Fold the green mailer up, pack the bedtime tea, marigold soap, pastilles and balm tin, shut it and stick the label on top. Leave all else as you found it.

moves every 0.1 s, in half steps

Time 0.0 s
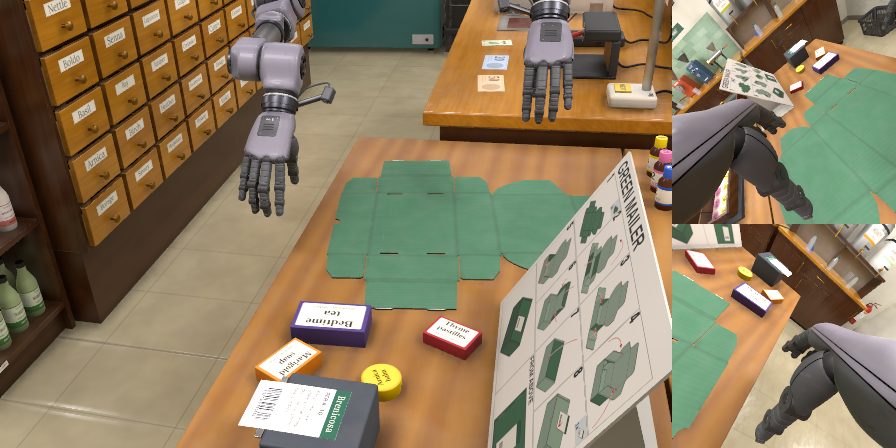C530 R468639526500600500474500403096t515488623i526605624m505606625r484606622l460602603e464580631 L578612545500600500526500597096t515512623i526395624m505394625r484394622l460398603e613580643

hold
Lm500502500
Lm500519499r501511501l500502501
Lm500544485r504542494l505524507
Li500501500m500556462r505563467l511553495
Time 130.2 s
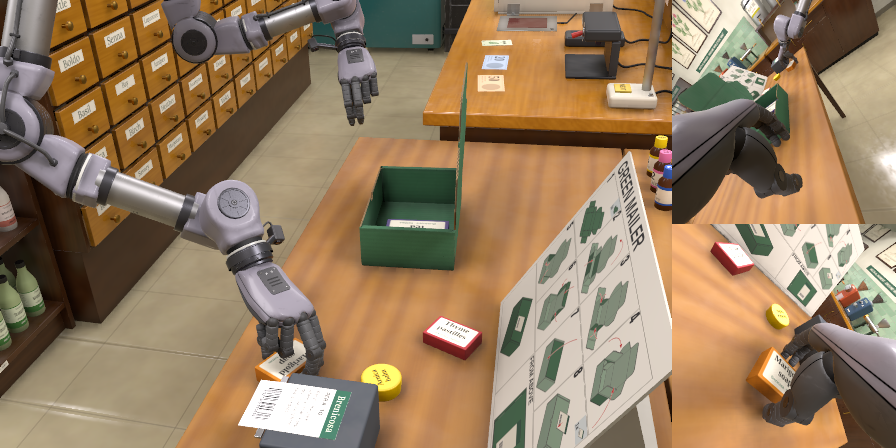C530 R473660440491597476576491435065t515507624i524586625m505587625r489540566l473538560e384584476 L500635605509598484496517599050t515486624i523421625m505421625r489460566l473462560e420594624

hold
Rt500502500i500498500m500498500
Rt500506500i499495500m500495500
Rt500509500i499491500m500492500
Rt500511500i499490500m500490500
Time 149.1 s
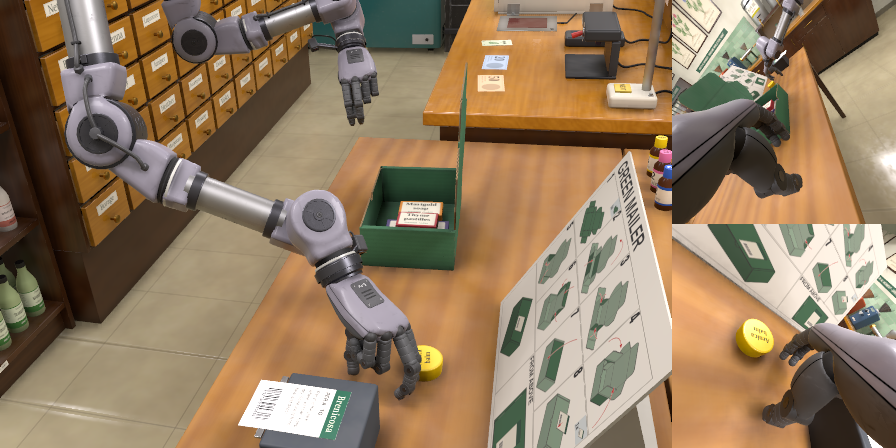C530 R504661431491597476577491437068t515506624i524589625m505589625r489540567l473538559e415589478 L501635605510598484496517599050t515486624i523421625m505421625r489460566l473462560e420594624

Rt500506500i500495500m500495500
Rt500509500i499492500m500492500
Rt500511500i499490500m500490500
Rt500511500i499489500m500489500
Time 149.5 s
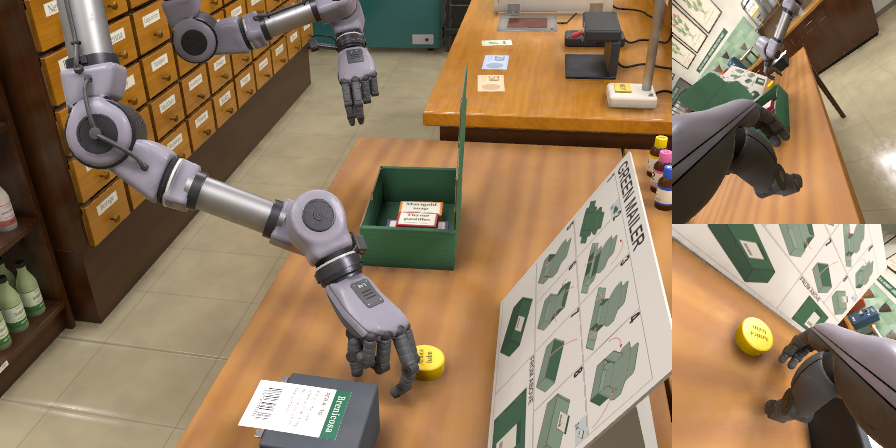C530 R504661431491597476577491437055t515512624i524582625m505582625r489540567l473538559e415589478 L501635605509598484496517599050t515486624i523421625m505421625r489460566l473462560e420594624

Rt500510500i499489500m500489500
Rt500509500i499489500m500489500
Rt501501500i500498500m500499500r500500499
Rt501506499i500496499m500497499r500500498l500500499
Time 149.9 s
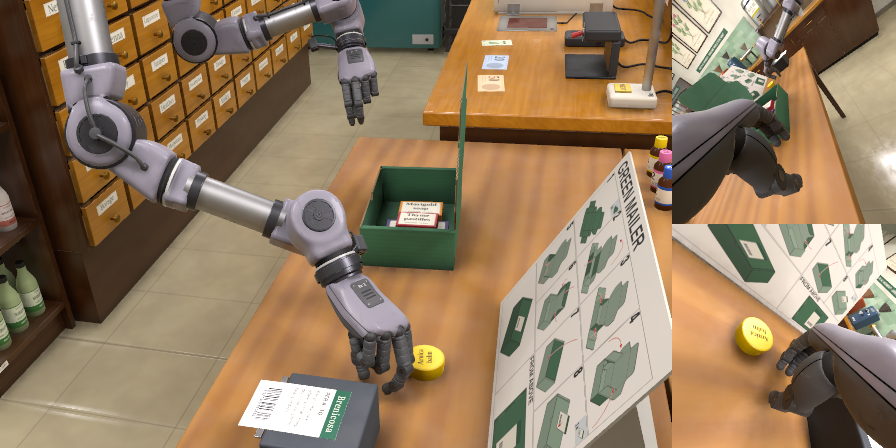C530 R504661431491597476577491437030t515524624i522569626m505569625r489540566l473538559e415589478 L501635605509598484496517599050t515486624i523421625m505421625r489460566l473462560e420594624

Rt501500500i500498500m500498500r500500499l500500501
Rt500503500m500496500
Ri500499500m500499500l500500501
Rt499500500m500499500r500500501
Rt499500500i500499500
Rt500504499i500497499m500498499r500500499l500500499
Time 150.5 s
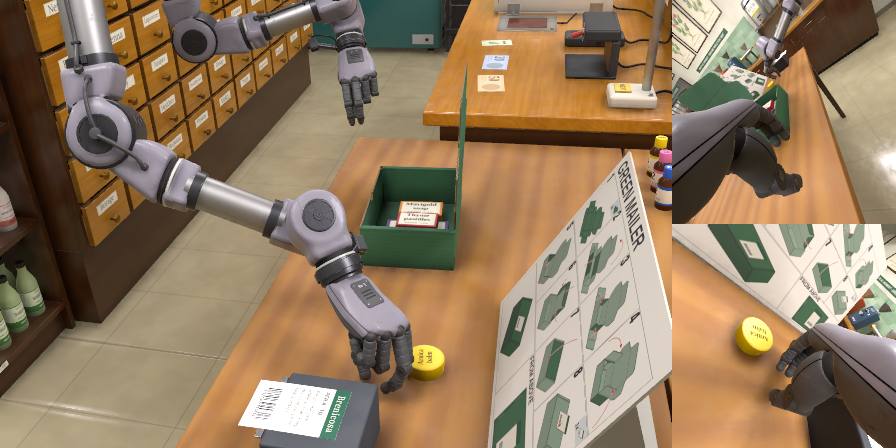C530 R504661431491597476577491437024t515527624i522566625m505566625r489540566l473538560e415589478 L501635605509598484496517599050t515486624i523421625m505421625r489460566l473462560e420594624

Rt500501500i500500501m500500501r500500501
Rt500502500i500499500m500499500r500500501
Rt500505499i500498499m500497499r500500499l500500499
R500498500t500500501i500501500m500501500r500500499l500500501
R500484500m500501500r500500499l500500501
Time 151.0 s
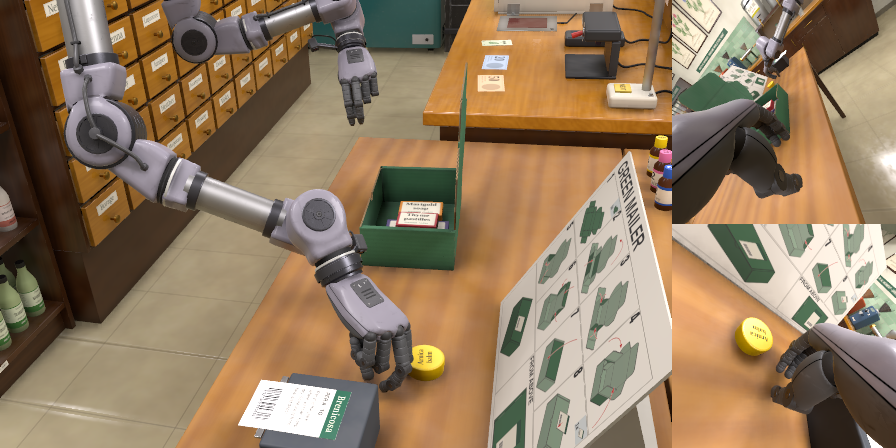C530 R504660431491597476577491437019t515530624i522564625m505564624r489540565l473538559e415589478 L501635605509598484496517599050t515486624i523421625m505421625r489460566l473462560e420594624

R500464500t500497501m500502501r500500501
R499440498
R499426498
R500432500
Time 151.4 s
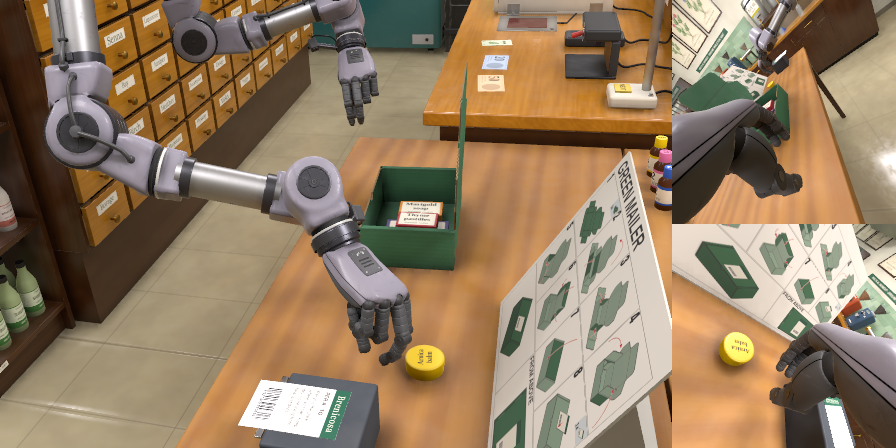C530 R503648431491597476577491437024t515528625i522567626m505566625r489540566l473538560e410586473 L500635605509598484496517599050t515486624i523421625m505421625r489460566l473462560e420594624

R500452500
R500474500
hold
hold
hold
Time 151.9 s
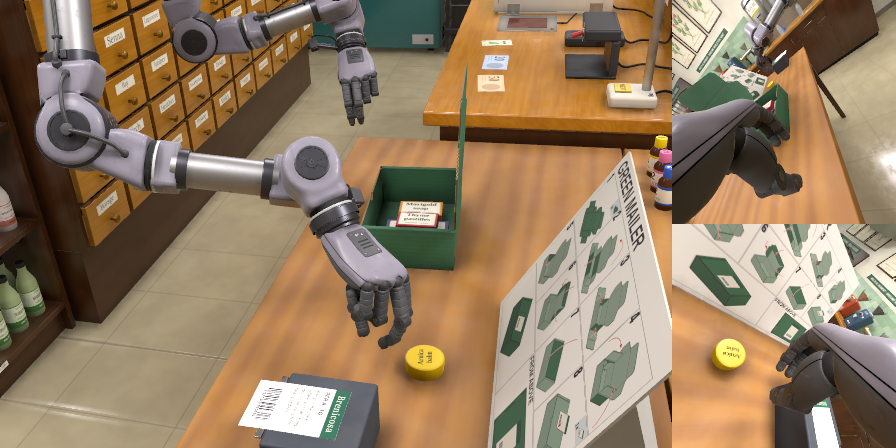C530 R503642431491597476577491437024t515528625i522567626m505566625r489540566l473538560e408585470 L501635605509598484496517599050t515486624i523421625m505421625r489460566l473462560e420594624

R508502504t500499500m500501500
R517504510502498499500t500495500i500504500m500504500
R524506512503496498500t500492500i501507500m500508500
R527506513503496498500t500490500i501510500m500510500
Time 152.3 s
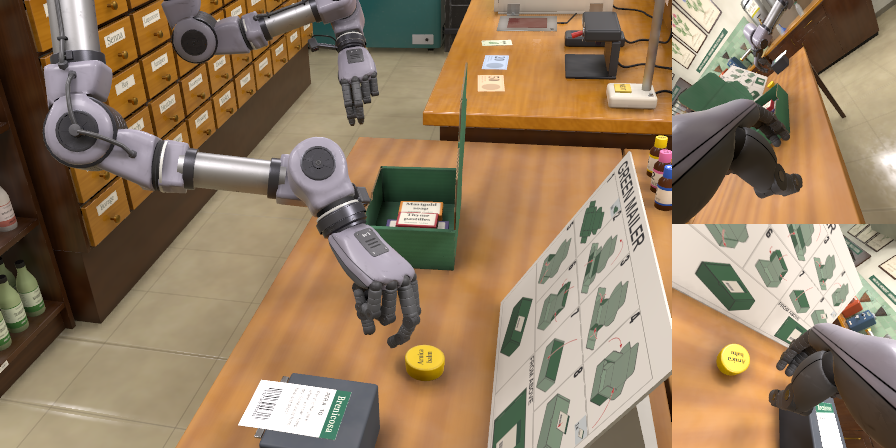C530 R507643432492597477578492438031t515524625i523570626m505570625r489540566l473538560e411586472 L500635605510598484496517599050t515486624i523421625m505421625r489460566l473462560e420594624

R527506513503496498500t500489500i501511500m500511500
R528506515503496498500t500488500i501511500m500511500
R525508514502496499500t500488500i501511500m500511500
R525506514502496496500t500488500i501511500m500511500
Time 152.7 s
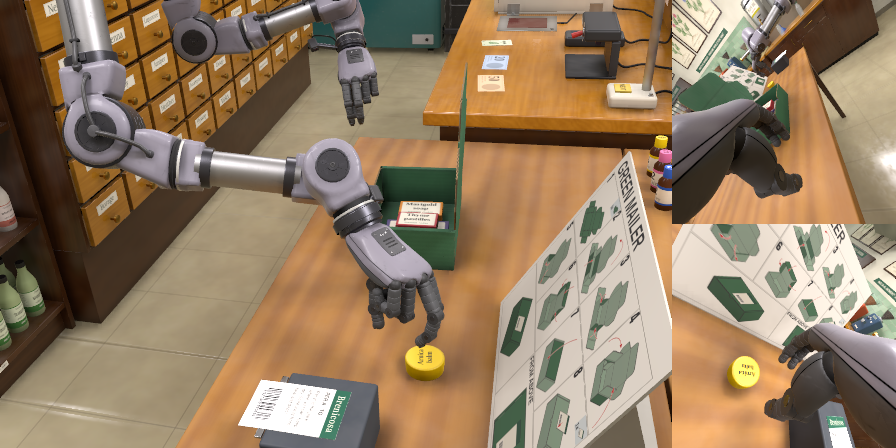C530 R512644435494598479580492440055t515512625i524582626m505582625r489540566l473538560e416587476 L500635605510598484496517599050t515486624i523421625m505421625r489460566l473462560e420594624

R525506514502496496500i501509500m500508500
R527506513503494498500m500505500
R523504511i500502500
R515502507502498499500
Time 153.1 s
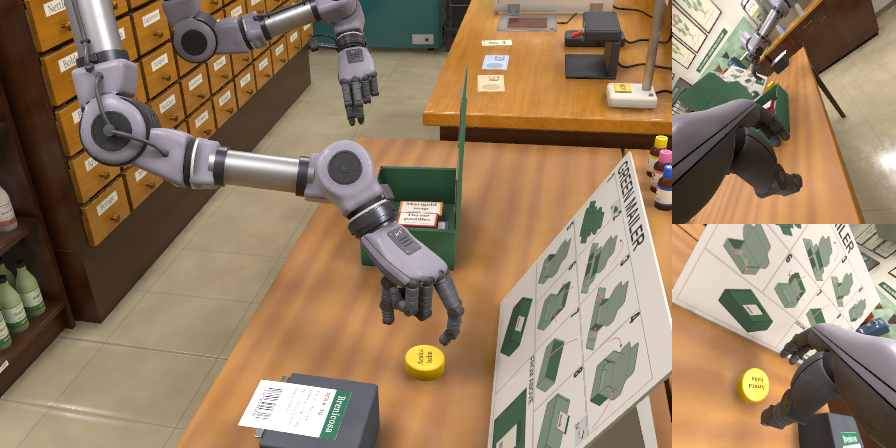C530 R517645438496598480581492443075t515502625i525592626m505592625r489540566l473538560e420588479 L501635605510598484496517599050t515486624i523421625m505421625r489460566l473462560e420594624

R505502504
R501504502
R500514500
R500524500
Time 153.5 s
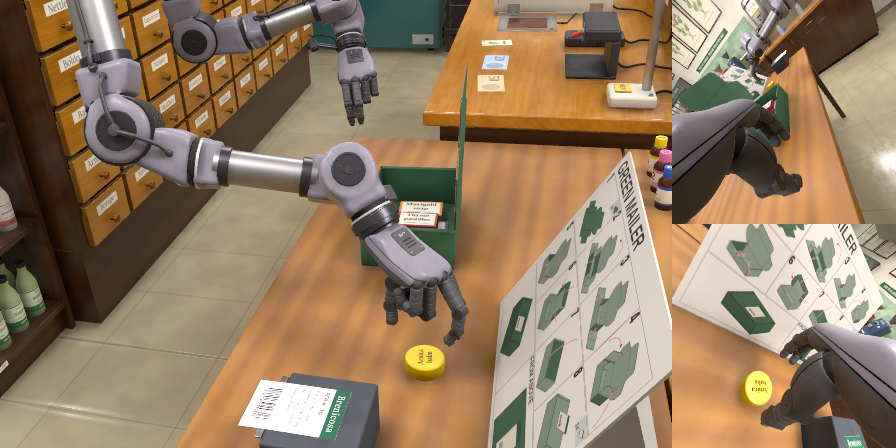C530 R519647439497598481582492443076t515502625i525592626m505592625r489540566l473538560e421588479 L501635605510598484496517599050t515486624i523421625m505421625r489460566l473462560e420594624

R500532500
R500536500
R500534500
R500530500
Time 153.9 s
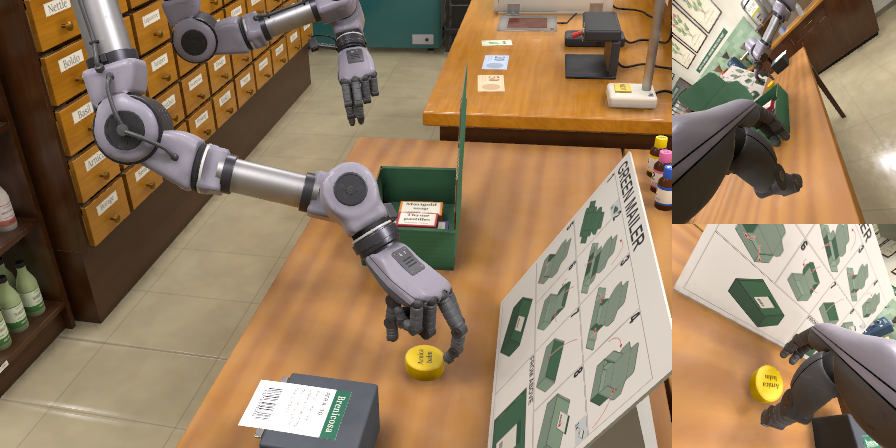C530 R519654439497598481582492443076t515502625i525592626m505592625r489540566l473538560e424589482 L501635605510598484496517599050t515486624i523421625m505421625r489460566l473462560e420594624

R500528500
R500524500
R500522500
R500516500
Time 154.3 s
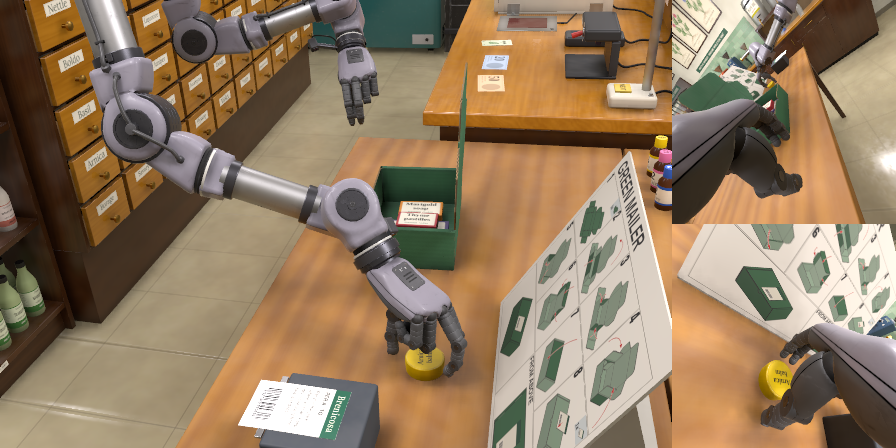C530 R519660439497598481582492443076t515502625i525592626m505592625r489540566l473538560e426589484 L500635605510598484496517599050t515486624i523421625m505421625r489460566l473462560e420594624

R500508500
hold
R498502501
hold
Rm500498500
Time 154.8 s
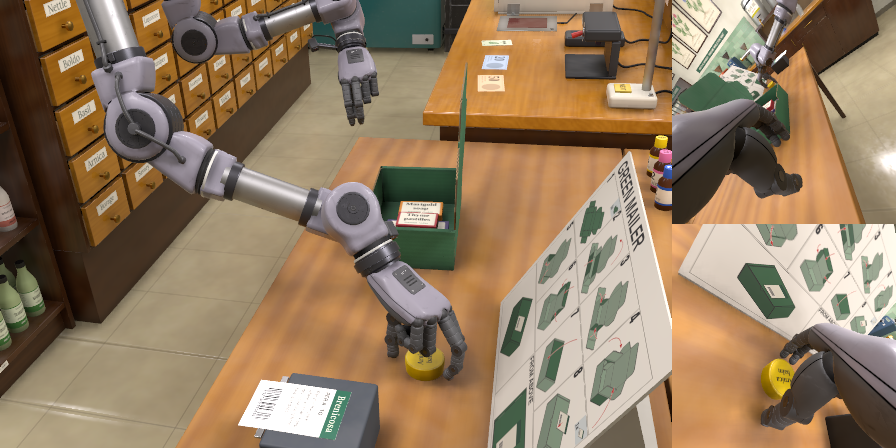C530 R519661439497598481582492443076t514502625i525592626m505592625r489540566l473538560e426589484 L501635605510598484496517599050t515486624i523421625m505421625r489460566l473462560e420594624

R500502500505500504500t501503500i500496500m500495500
R500502500510502507500t501505500i499494500m500494500
Rt501508500i499492500m500492500
Rt500510500i499491500m500491500
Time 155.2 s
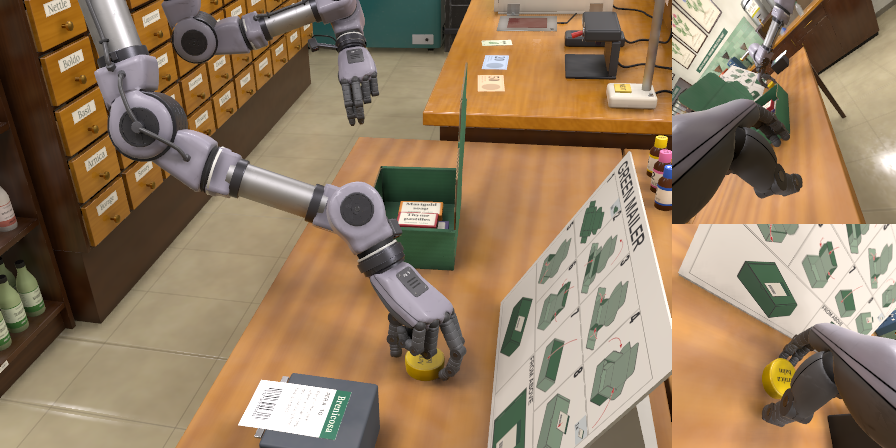C530 R519661439493599486581497442062t515508625i524585626m505585626r489540566l473538560e428588483 L501635605510598484496517599050t515486624i523421625m505421625r489460566l473462560e420594624

R500500500t500510500i499490500m500489500
Rt500510500i499489500m500489500
Rt500510500i499489500m500488500
Rt500500499i500499499m500499499
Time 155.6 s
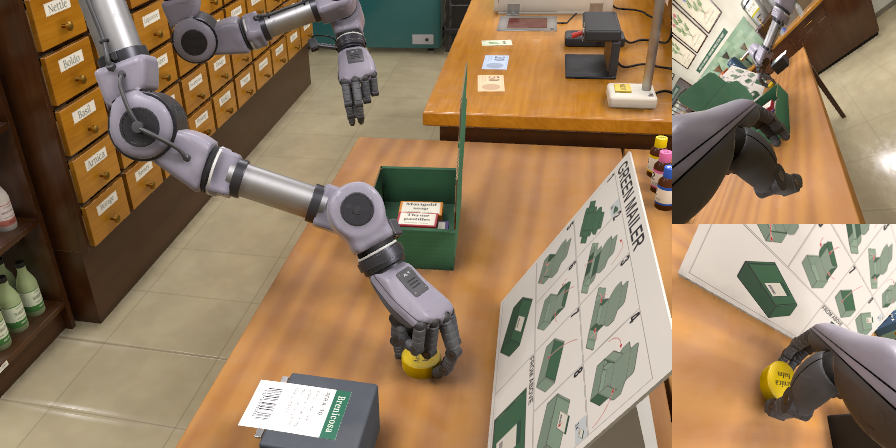C530 R519661439493599485581497442048t515513625i523576626m505576626r489540566l473538560e428588483 L501635605510598484496517599050t515486624i523421625m505421625r489460566l473462560e420594624

Rt500506499i500499499m500499498r500500498l500500499
Rt501512498i500498499m500498498r500500497l500500497
Rt501511499
Rt501511499i500495500m500494499r500500497
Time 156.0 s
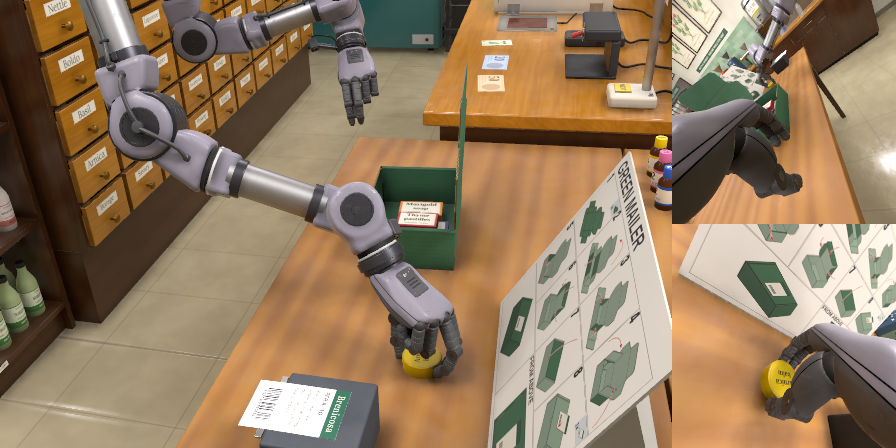C530 R519661439493599485581497442047t515515624i523578625m505577625r489540563l473538557e428588483 L500635605509598484496517599050t515486624i523421625m505421625r489460566l473462560e420594624

Ri500494499r500500497l500500498
Rm500493499l500500498
Rr500500497l500500498
R500498500m500494499l500500498
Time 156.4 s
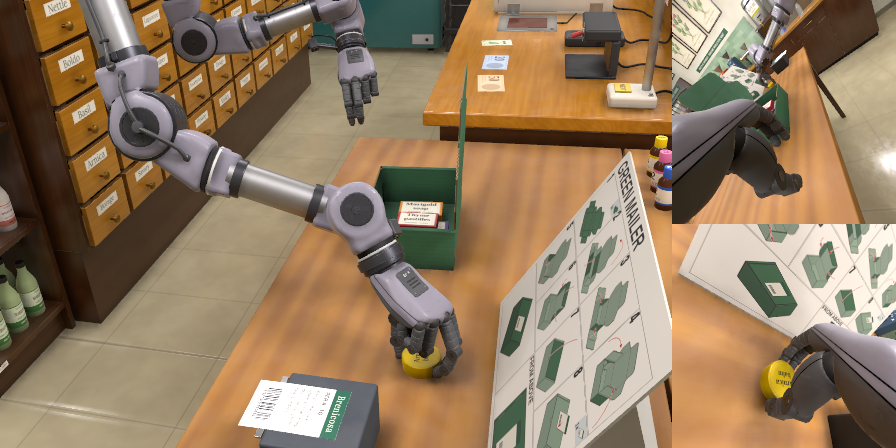C530 R519661439493599485581497442047t515514624i523577625m505576625r489540560l473538555e428588483 L500635605509598484496517599050t515486624i523421625m505421625r489460566l473462560e420594624

R500492500
R500486500r500501498l500501498
R500474500
R500462500
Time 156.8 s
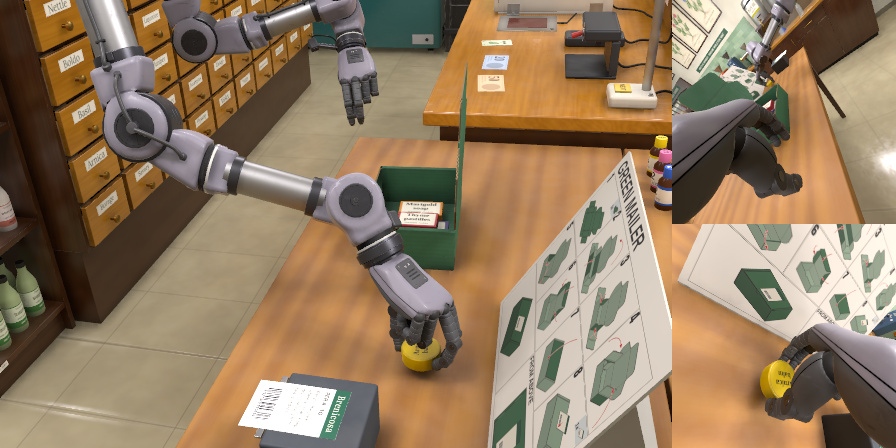C530 R519657439493599485581497442047t515514624i523577625m505576625r488541558l473539553e427588482 L500635605509598484496517599050t515486624i523421625m505421625r489460566l473462560e420594624

R502452499i500495500r500501498l500501498
R500448500
R500456500
R500470500
